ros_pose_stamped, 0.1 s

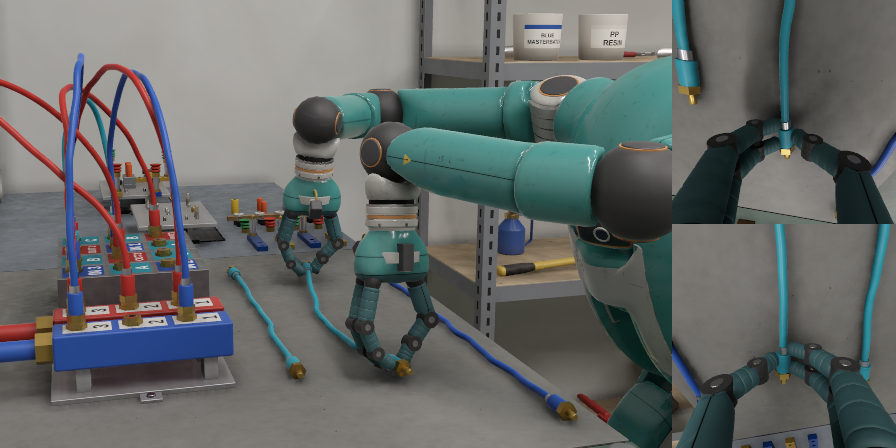R 519 -238 31, 4 -15 -99, 99 -12 6, 7, tips 0 -13 144, 12 11 146, -12 11 146. L 524 187 26, 4 16 -99, -99 -13 -6, 8, tips 0 15 144, 12 -11 146, -12 -10 146. Base. Camera 866 1158 395, -27 -94 -20, -96 27 0
right_pose: {position: {x: 0.5186, y: -0.2385, z: 0.0312}, orientation: {x: 0.746, y: 0.661, z: -0.035, w: 0.069}}
right_gripper: {position: 0.0074}
right_thumb: {thumb_x: 0.0000, thumb_y: -0.0134, thumb_z: 0.1442}
right_index: {index_x: 0.0115, index_y: 0.0108, index_z: 0.1461}
right_middle: {middle_x: -0.0115, middle_y: 0.0113, middle_z: 0.1463}
left_pose: {position: {x: 0.5237, y: 0.1873, z: 0.0261}, orientation: {x: -0.751, y: 0.655, z: 0.037, w: 0.072}}
left_gripper: {position: 0.0081}
left_thumb: {thumb_x: 0.0000, thumb_y: 0.0151, thumb_z: 0.1436}
left_index: {index_x: 0.0115, index_y: -0.0107, index_z: 0.1456}
left_middle: {middle_x: -0.0115, middle_y: -0.0095, middle_z: 0.1457}
base: {forward: 0.0000, left: 0.0000, turn_left: 0.000}

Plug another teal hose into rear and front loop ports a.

right_pose: {position: {x: 0.5188, y: -0.2375, z: 0.0382}, orientation: {x: 0.746, y: 0.661, z: -0.035, w: 0.069}}
right_gripper: {position: 0.0000}
right_thumb: {thumb_x: 0.0000, thumb_y: 0.0191, thumb_z: 0.1236}
right_index: {index_x: 0.0115, index_y: -0.0144, index_z: 0.1318}
right_middle: {middle_x: -0.0115, middle_y: -0.0160, middle_z: 0.1316}
left_pose: {position: {x: 0.5229, y: 0.1865, z: 0.0323}, orientation: {x: -0.751, y: 0.656, z: 0.037, w: 0.072}}
left_gripper: {position: 0.0000}
left_thumb: {thumb_x: 0.0000, thumb_y: -0.0069, thumb_z: 0.1336}
left_index: {index_x: 0.0115, index_y: 0.0073, index_z: 0.1376}
left_middle: {middle_x: -0.0115, middle_y: 0.0095, middle_z: 0.1377}
base: {forward: 0.0000, left: -0.0001, turn_left: 0.000}
